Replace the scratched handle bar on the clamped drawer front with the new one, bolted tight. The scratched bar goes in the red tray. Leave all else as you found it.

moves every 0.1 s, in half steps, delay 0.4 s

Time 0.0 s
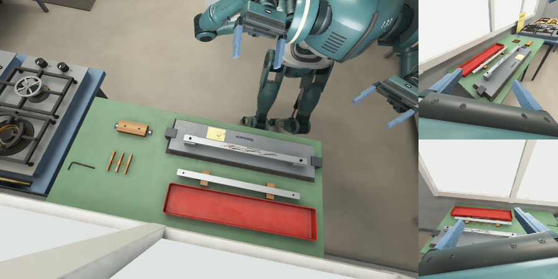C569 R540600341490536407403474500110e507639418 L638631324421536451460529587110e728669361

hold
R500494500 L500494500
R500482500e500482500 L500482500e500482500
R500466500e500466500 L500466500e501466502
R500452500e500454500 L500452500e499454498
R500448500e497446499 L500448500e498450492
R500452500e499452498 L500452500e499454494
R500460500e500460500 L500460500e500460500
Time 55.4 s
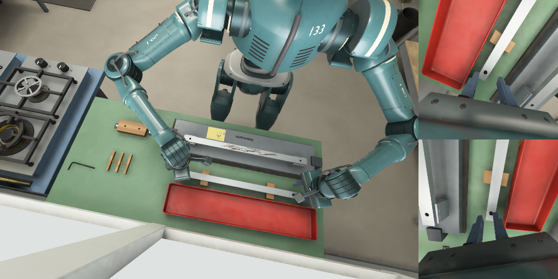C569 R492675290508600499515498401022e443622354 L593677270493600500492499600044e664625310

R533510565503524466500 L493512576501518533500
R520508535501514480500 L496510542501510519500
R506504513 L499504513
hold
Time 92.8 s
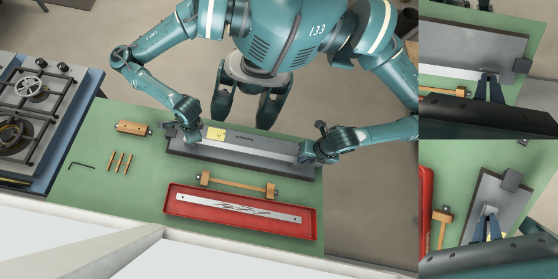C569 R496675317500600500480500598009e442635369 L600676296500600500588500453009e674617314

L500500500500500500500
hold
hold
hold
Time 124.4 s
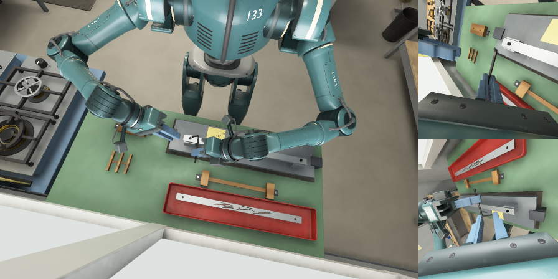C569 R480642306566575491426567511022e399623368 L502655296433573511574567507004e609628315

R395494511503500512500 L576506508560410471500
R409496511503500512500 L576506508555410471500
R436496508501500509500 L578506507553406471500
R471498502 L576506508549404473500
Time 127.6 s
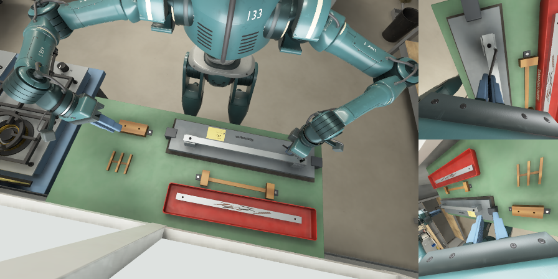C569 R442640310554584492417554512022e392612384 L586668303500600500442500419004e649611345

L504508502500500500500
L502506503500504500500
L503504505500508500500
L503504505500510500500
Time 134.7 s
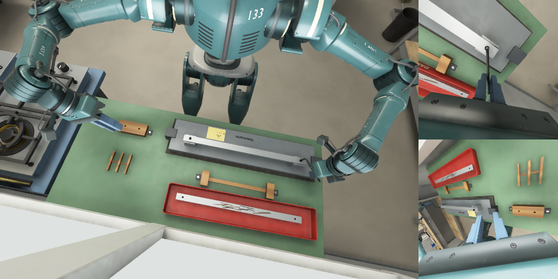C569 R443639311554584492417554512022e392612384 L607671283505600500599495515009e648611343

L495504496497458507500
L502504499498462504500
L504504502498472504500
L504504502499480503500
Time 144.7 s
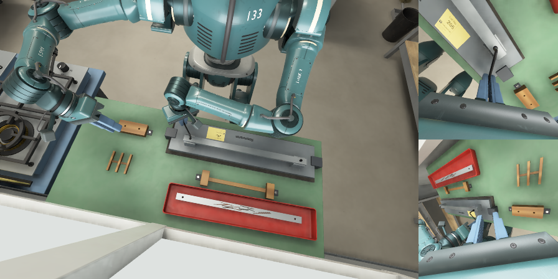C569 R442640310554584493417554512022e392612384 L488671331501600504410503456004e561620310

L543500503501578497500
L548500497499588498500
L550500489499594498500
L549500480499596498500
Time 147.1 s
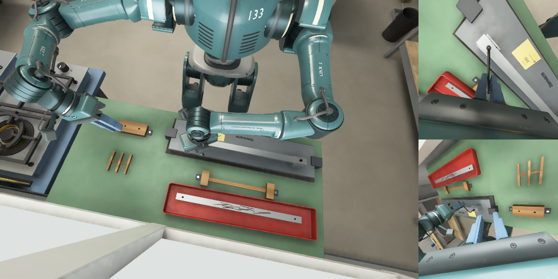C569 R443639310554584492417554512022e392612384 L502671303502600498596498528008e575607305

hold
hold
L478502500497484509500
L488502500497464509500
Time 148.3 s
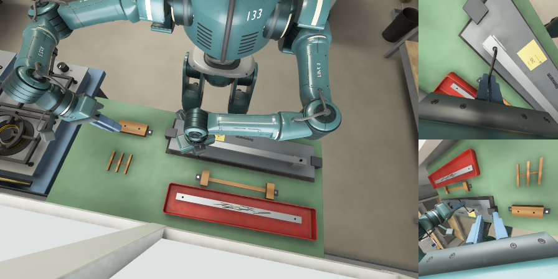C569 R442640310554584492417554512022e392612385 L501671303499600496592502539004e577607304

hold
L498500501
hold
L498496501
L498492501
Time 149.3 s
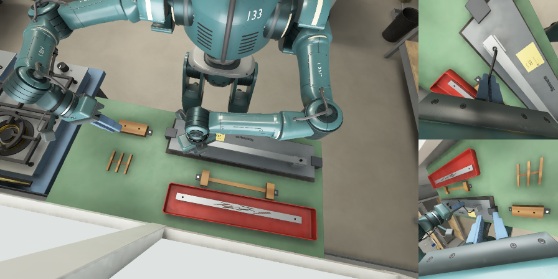C569 R442640310554584492417554512022e392612384 L501670303500600497591502542004e577606304

hold
R531504497501500497500 L500480500
R562508493498500494500 L499458498499502503500
R583510492499500491500 L498450494500512514500
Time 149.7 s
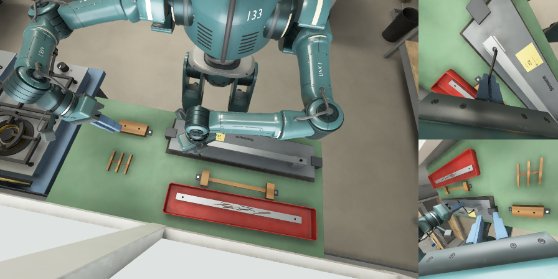C569 R442640310554584492417554512022e392612384 L502669303500600497591502542004e577606304

R591510489498500489500 L496456491501522528500
R595512488498500489500 L494472487503528538500
R598512489498500489500 L493486485501532545500
R596512490498500489500 L492490484497534547500
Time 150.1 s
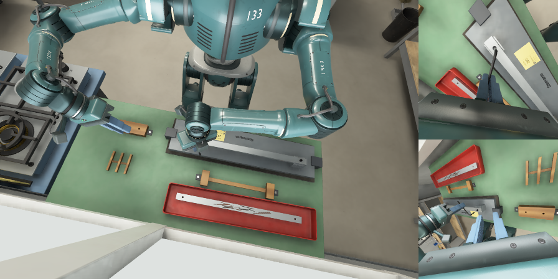C569 R453641309557582492419558512022e394615381 L501662303495600496592506538004e579603304

R595512488498500489500 L494490483493534548500
R593512490498500489500 L494490483491532549500
R592510491498500489500 L494490483490530547500
R581510493499500491500 L495490484489526543500
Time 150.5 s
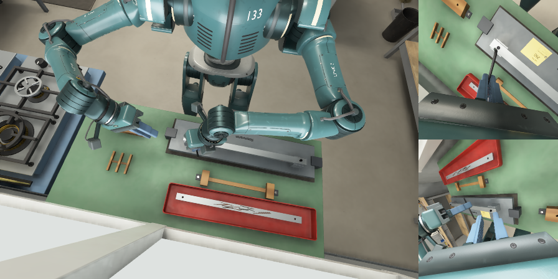C569 R474644307563577491424564511022e398622371 L500658300464593502592535517004e595609306

R564508492500500493500 L497492488490520535500
R534504494 L498496494493510522500
R511500498
hold
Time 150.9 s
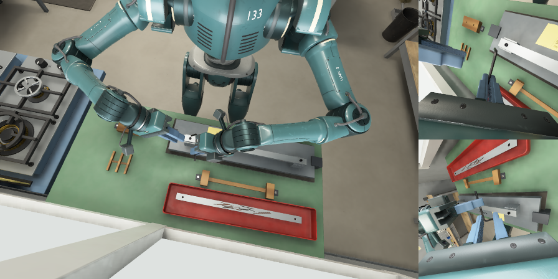C569 R493646305569572490429569510022e405628362 L498656296435576507576565494004e607619311

hold
hold
R506506501
R513514501
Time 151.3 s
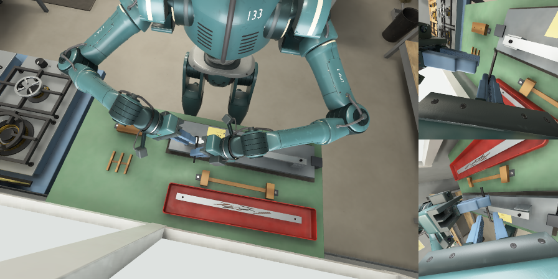C569 R498646304570571491430570510022e407630359 L498655296429570508569572489004e609622313

R519518500499502498500
R521518499
R519516500
R514514500498500501500
hold
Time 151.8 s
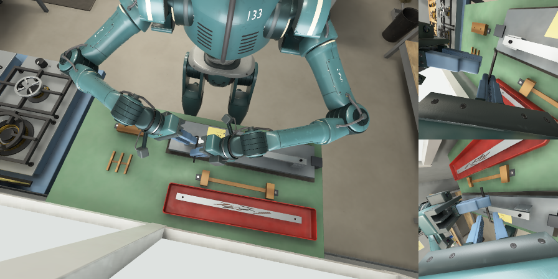C569 R500648304570571490430570510022e408631359 L498655296429570508569572489004e609622313

R503502501
hold
R500500500500500500495
hold
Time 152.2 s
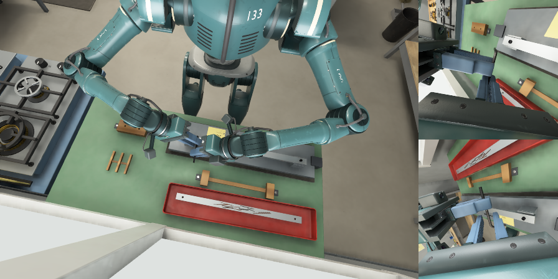C569 R503652304570571489430571510022e410633358 L498655296429570508569571489004e609622313

R500500500500500500495
R500500500500500500495
R500500500500500500495
R500500500500500500497
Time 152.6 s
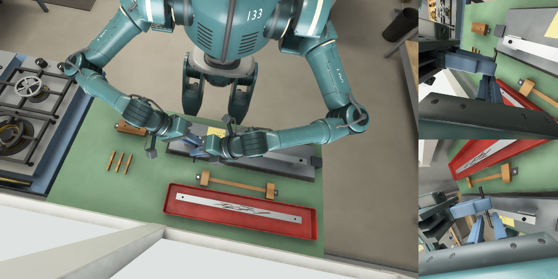C569 R503652304570571489430571510017e410633358 L498655296429570508569572489004e609622313

R500500500500500500497
hold
R500500500500500500497 L500500500
hold
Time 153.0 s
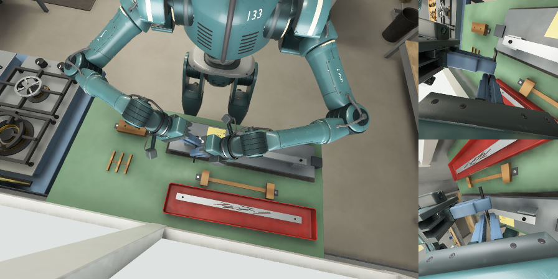C569 R503652304570571489430571510008e410633358 L498655296429570508569572489004e609622313

hold
R500500500500500500505
hold
hold
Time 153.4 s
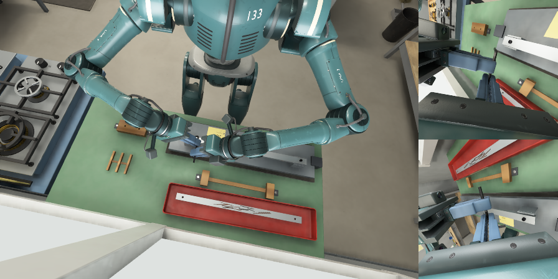C569 R503652304570571489430571510005e410633358 L498655296429570508569571489004e609622313

hold
hold
L500500500500500500518
hold
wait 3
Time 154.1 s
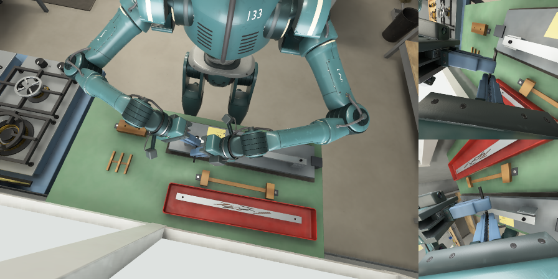C569 R503652304570571489430571509005e410633358 L498655296429570508569572489004e609622313

hold
L511490498
L529470498
L554458496499500498528
L574460497500500496500
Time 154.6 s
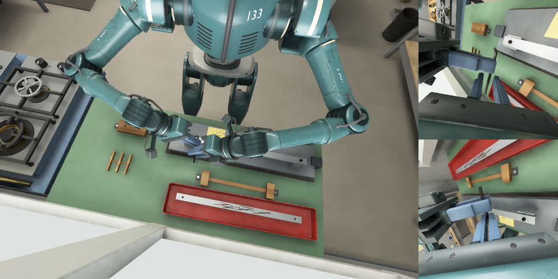C569 R503652304570571489430571510005e410633358 L498655296429570508569572489022e609622313

R482504498496496505500 L589470497499500491500e566466529
R447512496489486512500 L602484499498502489500
R417518494483478518500 L607492500499502487500
R403524494481474522500 L608496501499500487500
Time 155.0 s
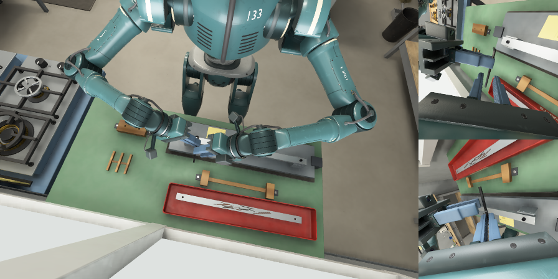C569 R503652304570571489430571510005e410633358 L506649295430571508570571489029e618618316

R395526492480470525500 L608496501499500487500
R392526491480468525500 L608496501499500487500
R392524491482468524500 L608496501497500485500
R391524494483466525500 L608496501499500484500
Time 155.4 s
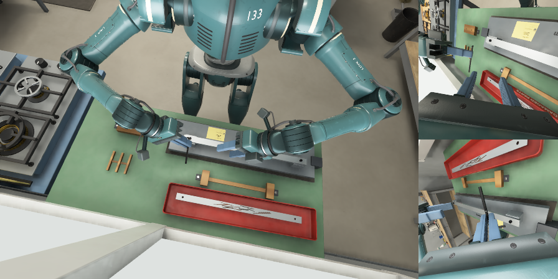C569 R491655303564576490423564495005e404629363 L528645295435576507575565488050e633612325

R393524493485466524500 L601496501499500487500
R393526493485466524500 L588496500500500488500
R393526493487464525500 L560498501
R392524491487464525500 L526498500500502496500
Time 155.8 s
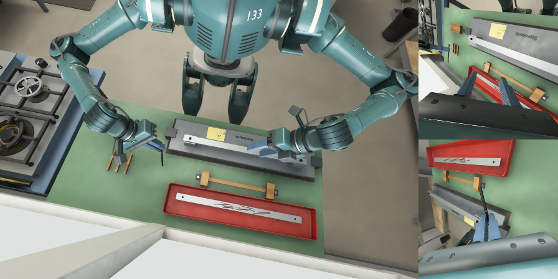C569 R468660301552585492418547468005e400625370 L552644295443582505581557487050e645608338

R392524491489464524500
R390524492491464523500 L499500498
R393524493494462523500
R393524493494462523500
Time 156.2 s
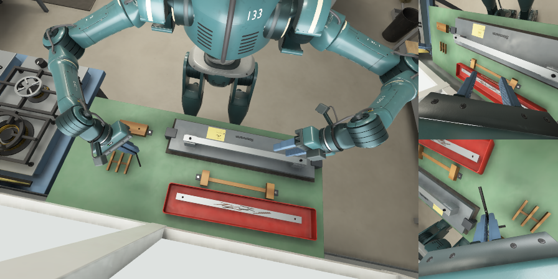C569 R444666300538593494423528443005e397622373 L568643295449586505585552487050e649606345

R393522493495462522500
R393522493498460523500
R395524492498460523500
R396528491500462522500
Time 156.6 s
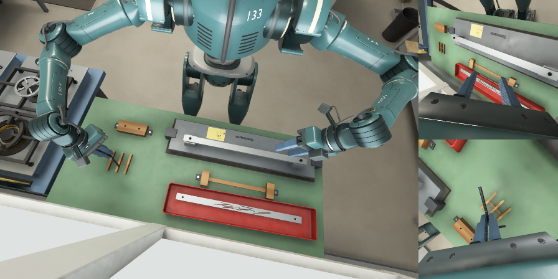C569 R421671298523597497438512422005e397620374 L568643295449586505585551486050e649606345

R413536494499468517500
R445548495500478512500
R473558499500488507500
R490564499
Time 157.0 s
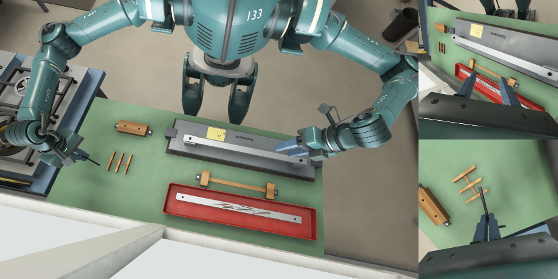C569 R398676296508600499462502408005e397620371 L568643295450586505585551486050e649606345

R498556501
R500540500
R502526499
R502516499
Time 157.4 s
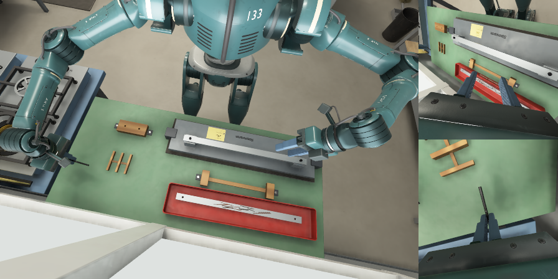C569 R387687295500600500475500403005e399623368 L568643295450586505585551486050e649606344

R500508500
hold
R500502500
hold
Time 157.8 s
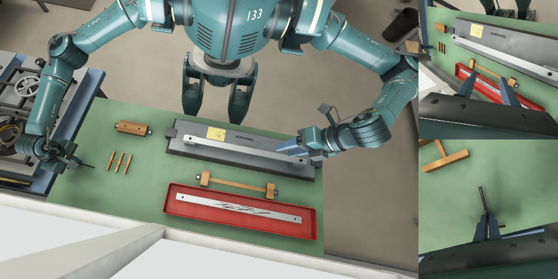C569 R387695295500600500475500403005e401625368 L568643295450586505585551486050e649606344

hold
R500502500500500500517
hold
hold
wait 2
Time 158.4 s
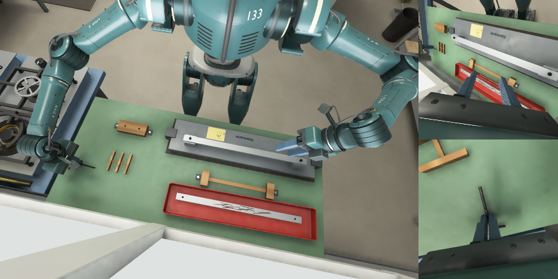C569 R387695295500600500475500403006e401626368 L568643295449586505585551486050e649606344

hold
R499490498
R499470498
R502450499498500501528
R507436500
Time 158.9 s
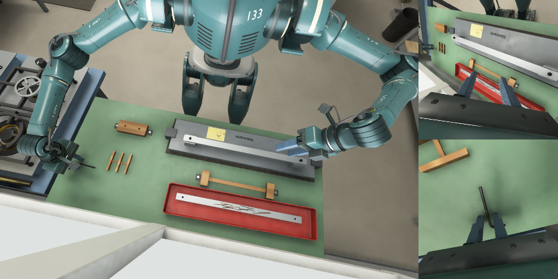C569 R387695295500600500475500403022e401626368 L568643295449586505585551486050e649606344

R523428502492500503500
R544422505484500508500
R559420510478500510500
R566418510476500511500
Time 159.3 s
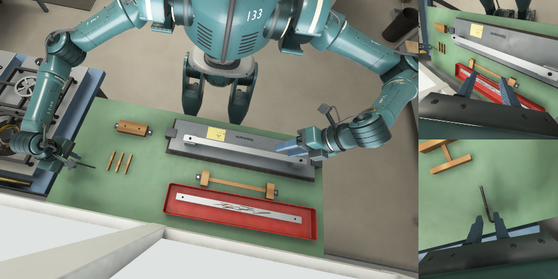C569 R388686295500600499475499403033e399622370 L568643295450586505585551486050e649606344

R568422509478500510500
R569420508475500509500
R568420509475500509500
R569420510476500511500
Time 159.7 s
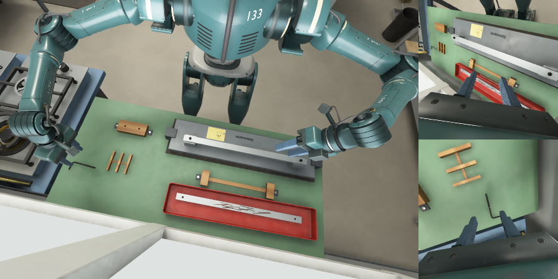C569 R399669297493598484476483405050e394615380 L568643295449586505585551486050e649606344

R563426509478500510500
R555436507481500508500
R537456505486500504500
R518482502
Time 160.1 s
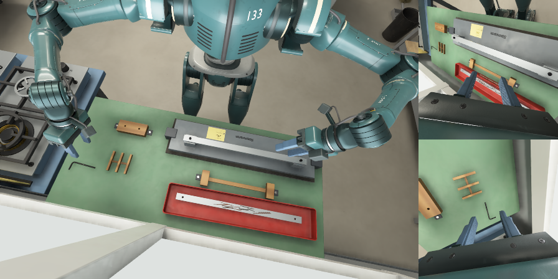C569 R414651299485593466478463410050e392610386 L568643295450586505585551486050e649606344

R503496501
hold
hold
hold
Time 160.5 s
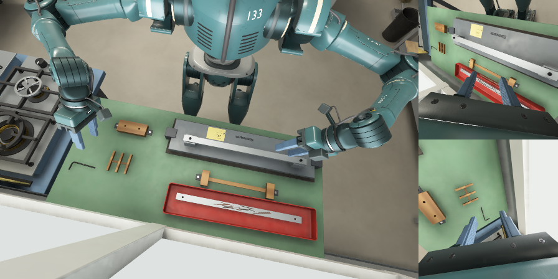C569 R422642301481588456479453414050e392609386 L568643295449586505585551486050e649606344

hold
hold
hold
hold
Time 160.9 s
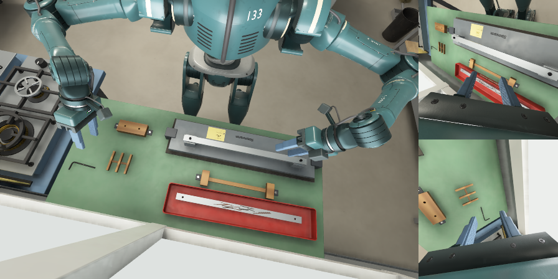C569 R422642301481588457479453414050e392609386 L568643295450586505585551486050e649606344

hold
hold
hold
hold
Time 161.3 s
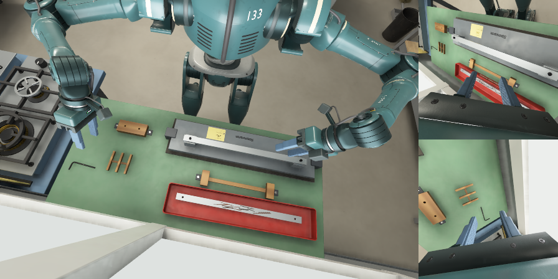C569 R422642301481588457479453414050e392609386 L568643295450586505585551486050e649606344

hold
hold
hold
hold
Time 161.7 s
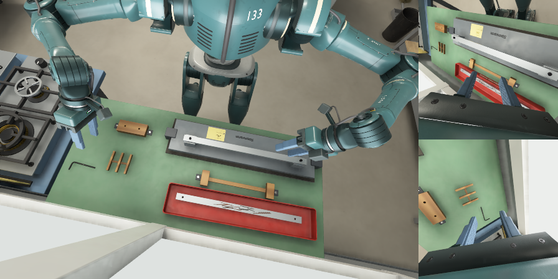C569 R422642301481588457479453414050e392609386 L568643295450586505585551486050e649606344

done
